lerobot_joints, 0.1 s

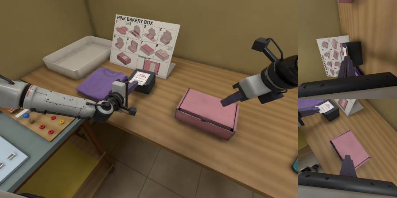R joints 76 49 -68 109 75 -81 24, 525 -165 1021, 35 24 -91, 55 -83 0, 0. L joints 79 46 -119 103 -23 -53 30, 643 207 935, 95 -13 -28, -27 3 -96, 0. Torso joints 406. Base. Head 13 46. Camera 148 19 1376, 67 16 -72, 23 -97 0
{"right_j1.pos": 76.2, "right_j2.pos": 49.0, "right_j3.pos": -68.0, "right_j4.pos": 109.3, "right_j5.pos": 75.0, "right_j6.pos": -80.9, "right_j7.pos": 23.9, "right_grip.pos": 0, "left_j1.pos": 79.0, "left_j2.pos": 46.3, "left_j3.pos": -118.9, "left_j4.pos": 102.6, "left_j5.pos": -22.8, "left_j6.pos": -53.2, "left_j7.pos": 30.4, "left_grip.pos": 0, "t1.pos": 406.2, "forward.pos": 0.0, "left.pos": 0.0, "turn_left.pos": 0.0, "pan.pos": 13.5, "tilt.pos": 46.3}

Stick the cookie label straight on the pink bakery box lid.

{"right_j1.pos": 76.2, "right_j2.pos": 49.0, "right_j3.pos": -67.9, "right_j4.pos": 109.5, "right_j5.pos": 75.0, "right_j6.pos": -81.0, "right_j7.pos": 24.0, "right_grip.pos": 0, "left_j1.pos": 80.0, "left_j2.pos": 47.0, "left_j3.pos": -118.8, "left_j4.pos": 103.9, "left_j5.pos": -21.5, "left_j6.pos": -53.1, "left_j7.pos": 29.3, "left_grip.pos": 0, "t1.pos": 406.2, "forward.pos": 0.0, "left.pos": 0.0, "turn_left.pos": 0.0, "pan.pos": 13.6, "tilt.pos": 46.3}
